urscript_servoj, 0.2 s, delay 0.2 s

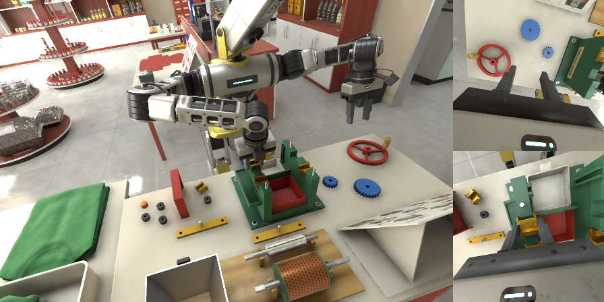R joints 107 22 -104 97 -62 84 -112, 379 -46 170, -23 2 -97, -5 100 3, 35. L joints 129 83 -108 129 -82 95 48, 344 327 233, 20 1 -98, 4 -100 0, 50. Torso joints 382. Base. Camera 885 -193 661, -77 10 -63, 21 97 -11
servoj([1.8722, 0.3818, -1.8214, 1.6989, -1.0763, 1.4662, -1.9613]) # right
rq_move(174) # right
servoj([2.2467, 1.4510, -1.8788, 2.2440, -1.4342, 1.6666, 0.8295]) # left
rq_move(139) # left
set_torso([0.382])
set_base([0.000, 0.000, 0.0000])

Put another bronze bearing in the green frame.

servoj([1.8699, 0.3708, -1.8397, 1.7204, -1.1122, 1.4490, -1.9319]) # right
rq_move(197) # right
